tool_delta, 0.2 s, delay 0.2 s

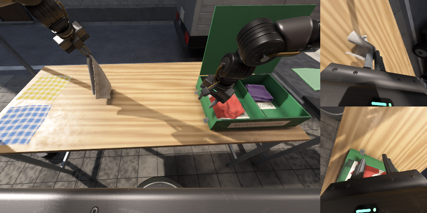R 209 411 352, -9 98 18, -72 -19 67, 49. L -340 288 540, 3 90 43, 69 -33 64, 7. Base. Head 0 52. Camera 1375, 0 79 62, 100 0 0

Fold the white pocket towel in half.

R500500501 L458555474497494498501 B500500500
